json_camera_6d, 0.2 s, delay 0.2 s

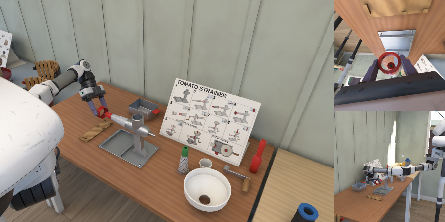R -312 3 1144, 39 92 2, 50 -23 84, 58. Base. Camera 814, 4 -82 -57
{"arm": {"position": [-0.312, 0.003, 1.144], "rotation": [-0.774, 0.319, 0.546, 0.496, -0.231, 0.837], "gripper": 0.058}, "base": [0.000, 0.000, 0.000]}

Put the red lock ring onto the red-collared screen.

{"arm": {"position": [-0.270, 0.019, 1.123], "rotation": [-0.775, 0.313, 0.549, 0.496, -0.237, 0.836], "gripper": 0.048}, "base": [0.000, 0.000, 0.000]}
